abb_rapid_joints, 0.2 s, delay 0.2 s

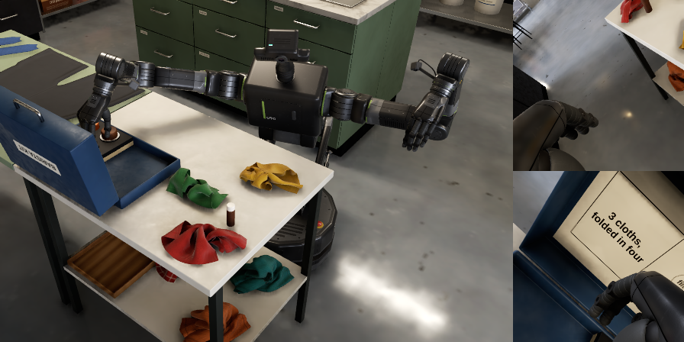R joints 137 59 -81 71 77 -88 22, 650 -458 144, 0 0 -100, 98 -21 0, 43, tips 15 18 125, 23 76 126, 7 75 126, -10 40 67, -21 39 60. L joints 125 79 -39 90 102 -116 -5, 420 467 204, 0 0 -100, -90 43 0, 96, tips 15 12 123, 21 -106 124, 4 -106 125, -13 -107 122, -28 -104 102. Torso joints 59. Base. Camera 1781 334 1044, -77 -20 -61, -28 96 3
T_ROB_R: MoveAbsJ [137.2,59.1,-81.3,71.5,77.4,-87.5,22.1], vmax, fine, tool0;
T_ROB_R: g_MoveTo 42.5;
T_ROB_R: Set_thumb [15.2,17.9,124.8];
T_ROB_R: Set_index [23.3,75.6,125.9];
T_ROB_R: Set_middle [6.7,75.2,125.7];
T_ROB_R: Set_ring [-9.9,40.5,66.5];
T_ROB_R: Set_little [-21.2,38.7,59.8];
T_ROB_L: MoveAbsJ [124.9,79.0,-39.3,90.2,101.6,-115.7,-5.3], vmax, fine, tool0;
T_ROB_L: g_MoveTo 96.0;
T_ROB_L: Set_thumb [15.1,12.0,123.1];
T_ROB_L: Set_index [21.1,-105.7,124.2];
T_ROB_L: Set_middle [4.0,-106.2,125.3];
T_ROB_L: Set_ring [-12.5,-106.9,121.5];
T_ROB_L: Set_little [-28.1,-104.4,102.2];
Set_torso [58.9];
Set_base [0.0,0.0,0.0];

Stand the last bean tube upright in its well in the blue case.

T_ROB_R: MoveAbsJ [135.7,52.1,-81.3,76.2,79.3,-86.3,28.1], vmax, fine, tool0;
T_ROB_R: g_MoveTo 42.4;
T_ROB_R: Set_thumb [15.4,17.6,124.8];
T_ROB_R: Set_middle [6.7,75.3,125.7];
T_ROB_R: Set_little [-20.9,38.6,59.8];
T_ROB_L: MoveAbsJ [124.7,79.2,-39.4,90.3,101.6,-115.5,-5.4], vmax, fine, tool0;
Set_base [0.0,0.1,0.0];
